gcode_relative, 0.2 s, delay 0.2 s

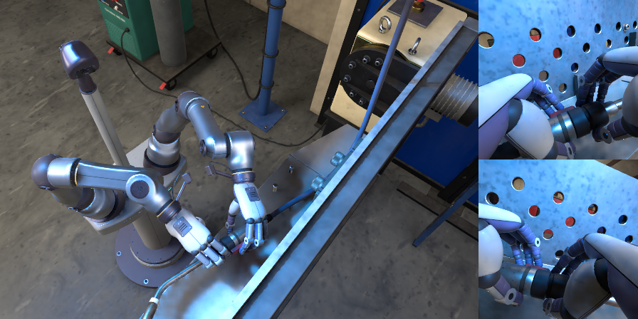R 615 -61 1278, 47 28 -84, 88 -23 42, 37, tips 16 23 137, 25 76 138, 6 77 138, -14 72 134. L 630 -9 1271, 19 -55 -81, -93 16 -33, 53, tips 17 -18 137, 26 -87 138, 5 -86 138, -15 -84 134. Camera 850 -270 2182, -36 41 -84, 72 69 3

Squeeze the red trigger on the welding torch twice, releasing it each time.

T1 G91 G1 X0.0 Y0.0 Z0.0 A0.0 B0.0 C0.0 S22.9
T2 G91 G1 X0.0 Y0.0 Z0.0 A0.0 B0.0 C0.0 S25.5
T2 M100 (thumb) 1.0 -14.8 -2.4
T2 M100 (index) -1.0 8.4 -1.2
T2 M100 (middle) 0.0 5.2 -0.8
